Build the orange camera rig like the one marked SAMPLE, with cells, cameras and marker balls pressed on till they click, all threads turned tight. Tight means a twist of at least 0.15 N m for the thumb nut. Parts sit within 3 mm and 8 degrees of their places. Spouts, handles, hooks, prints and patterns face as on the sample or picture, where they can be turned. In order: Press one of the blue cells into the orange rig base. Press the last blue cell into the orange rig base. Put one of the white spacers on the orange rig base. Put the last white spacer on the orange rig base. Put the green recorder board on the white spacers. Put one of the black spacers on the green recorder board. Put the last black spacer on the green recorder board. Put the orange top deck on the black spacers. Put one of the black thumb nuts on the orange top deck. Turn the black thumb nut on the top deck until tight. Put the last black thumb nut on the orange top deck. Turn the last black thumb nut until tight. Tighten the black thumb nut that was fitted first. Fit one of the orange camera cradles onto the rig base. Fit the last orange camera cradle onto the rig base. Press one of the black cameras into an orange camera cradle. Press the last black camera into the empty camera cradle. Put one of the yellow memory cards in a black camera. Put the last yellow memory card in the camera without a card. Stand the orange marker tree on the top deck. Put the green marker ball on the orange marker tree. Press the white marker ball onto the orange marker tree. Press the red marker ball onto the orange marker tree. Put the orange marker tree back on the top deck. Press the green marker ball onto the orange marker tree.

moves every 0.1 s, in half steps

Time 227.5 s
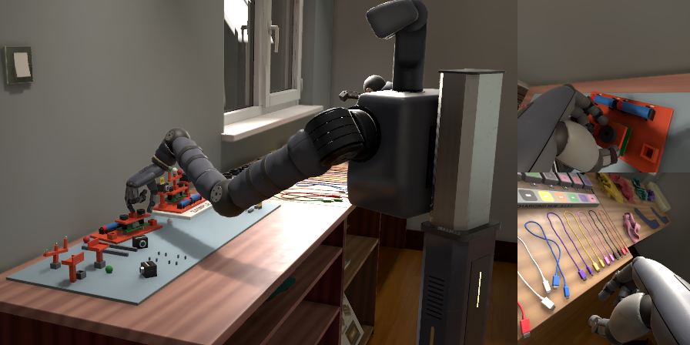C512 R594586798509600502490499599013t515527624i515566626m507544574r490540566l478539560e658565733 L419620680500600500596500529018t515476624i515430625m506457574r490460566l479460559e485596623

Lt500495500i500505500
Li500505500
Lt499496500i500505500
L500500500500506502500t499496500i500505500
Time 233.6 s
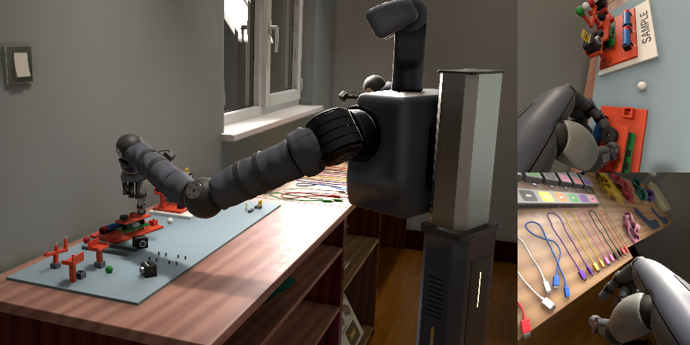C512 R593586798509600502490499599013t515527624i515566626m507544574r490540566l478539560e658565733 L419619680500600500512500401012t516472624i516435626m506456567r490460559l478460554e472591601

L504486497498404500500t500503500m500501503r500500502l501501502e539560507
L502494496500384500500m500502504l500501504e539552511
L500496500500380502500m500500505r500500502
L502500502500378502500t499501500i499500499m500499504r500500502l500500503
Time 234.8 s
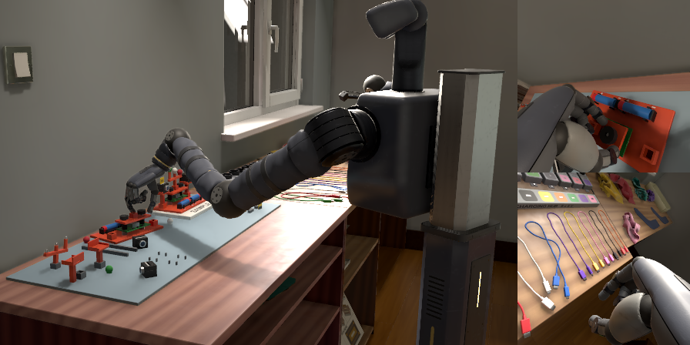C512 R594586797509600502490499599013t515527624i515566626m507544574r490540566l478539560e658565733 L419620680500600500596500529018t515476624i515430625m506456574r490460566l478461559e485597622

hold
hold
Lt500496500i500503500
hold
Li500503500
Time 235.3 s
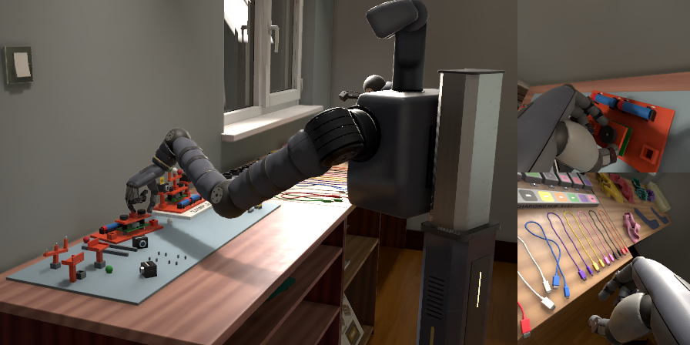C512 R594586798509600502490499599013t515527624i515566626m507544574r490540566l478539560e658565733 L419620680500600500596500529015t515474624i515432625m506456574r490460566l478461559e485597622

L500500500500508502500t500497500i500504500
L502500500500548500500t500497500
L502502498500594500500t500497500i500504500
L499500496500616500500t500497500i500499500e474526404
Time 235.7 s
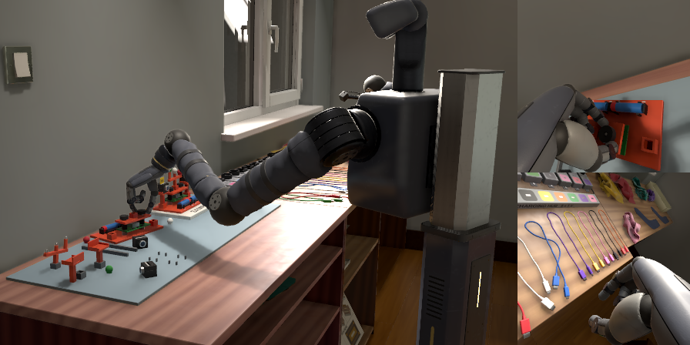C512 R594586798509600502490499599013t515527624i515566626m507544574r490540566l478539560e658565733 L419621680500600499600500506011t515471624i515434625m506456574r490460566l478461559e484601614

L499500496502620500500t500497500
L498500498502620498500t500496499i501506499
L496500499500618498500t501489497i502514497m500500497r500500497l501500498
L494498501502614500500t501484494i503519494
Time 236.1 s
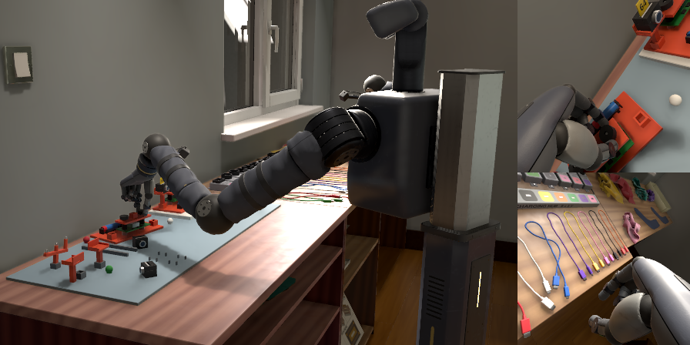C512 R594586797509600502490499599013t515527624i515566626m507544574r490540566l478539560e658565733 L419621680500600499568499427009t516469624i515434625m506456574r490460566l478461559e477599600

L496500503502610498500t501483494m500500497l501499497e465442506
L496498501502578498500t501481494m500500497r500500497
L496496499502534500500m500500497l501500498
L500498500502508500500i502516495m500500497r499500497l500500498
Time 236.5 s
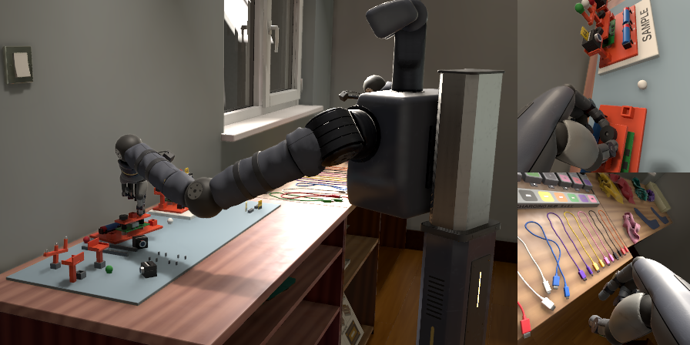C512 R594586798509600502490499599013t515527624i515566626m507544574r490540566l478539560e658565733 L418621680500600500509500400007t516469624i516437625m507456569r491460561l479460556e472591602

L500498500
Lt501482494m500500497r500500497l500500498
hold
Lm500500497r500499497l500499498
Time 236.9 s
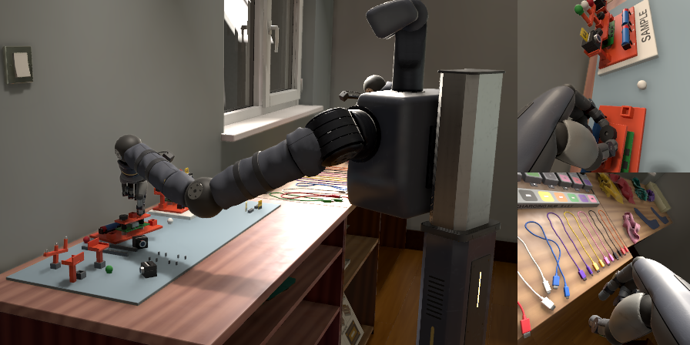C512 R594586798509600502490499599013t515527624i515566626m507544574r490540566l478539560e658565733 L418621680500600500509500400007t516468624i516436625m507456566r490460559l479460554e472591602

hold
L500496500m500499498l500499498
hold
Lm500499498r500498499l500499499
L500498500
hold
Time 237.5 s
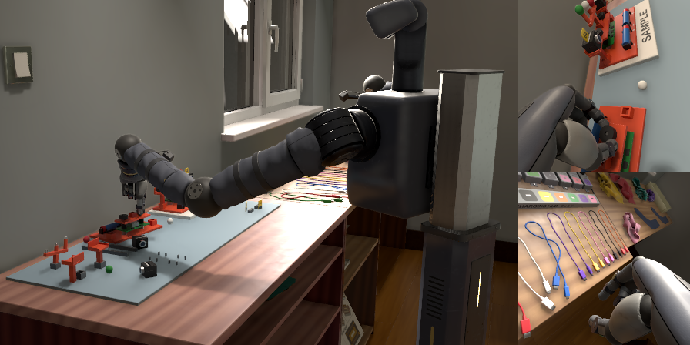C512 R594586798509600502490499599013t515527624i515566626m507544574r490540566l478539560e658565733 L418620680500600500509500400008t516468624i515436625m507455562r490457556l478458551e472591602

Lt501489497i502512497
L500496502t500497499i500503499m500500501r500501500
L499494504t500501500i500499500
L500492502t500502500i500498500
L502488500500486500500t500503500i500497500
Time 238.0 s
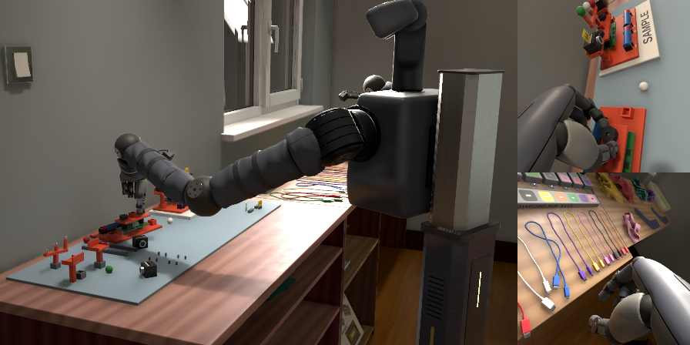C512 R594586798509600502490499599013t515527624i515566626m507544574r490540566l478539560e658565733 L418619681500600500510500400011t516471624i515434625m507455563r490458556l478458551e472590603

L504484499500444500500t500503500i500496500e524540499
L504486497498404500500t500504500i500497500m500501502r500501502l500501501e540560503
L502494496498384500500t500504500m500501505r500503503l501503503e539552513
L502498498500380500500m500502507r500501506l501502505
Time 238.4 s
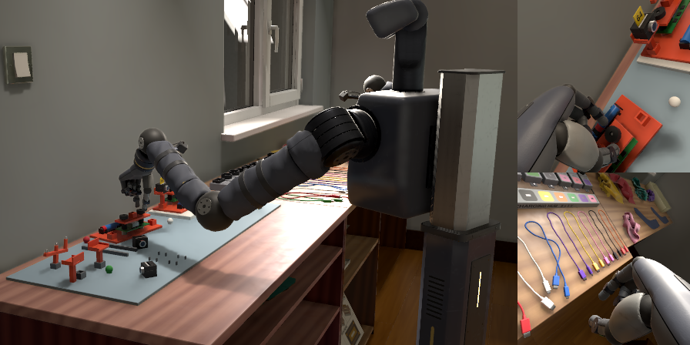C512 R594586797509600502490499599013t515527624i515566626m507544574r490540566l478539560e658565733 L419617680500600499562499422016t515474624i515431625m507456565r490459558l478460552e478599603

L502500502500378500500m500501507l500500504
L502502502500378500500m499500506r500500503l500500503
L500504502498378502500m500500502r500500502
L500508502498388502500m500500502r500500502l500500502e517462583
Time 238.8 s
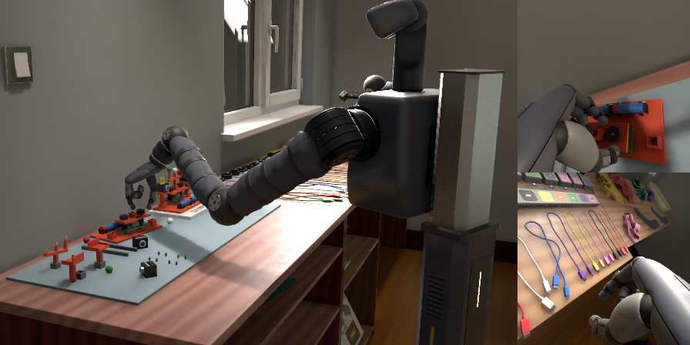C512 R594586798509600502490499599013t515527624i515566626m507544574r490540566l478539560e658565733 L419617680501600501600499509017t515476624i516430626m506457573r490460563l478461557e484600617

L500512502498432502500m500500501r500500502e508470549
L498516498498476502500r500500502l501500502e502490516
L500514498498496500500r500500502l501500501
hold
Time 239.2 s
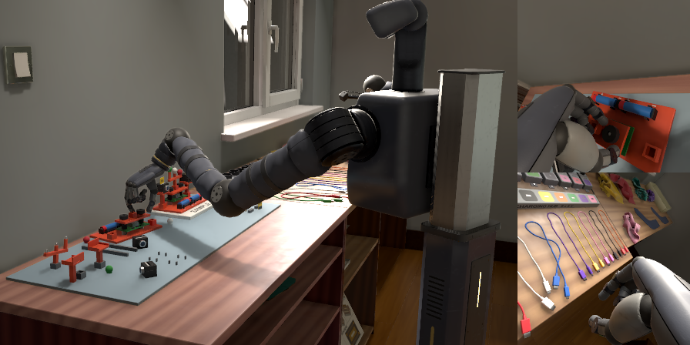C512 R593586797509600502490499599013t515527624i515566626m507544574r490540566l478539560e658565733 L418620680500600500596500529017t515476624i516430626m506457574r490460565l479461559e485596623

Ll500500501
hold
Lt500496500i500505500
L498500502
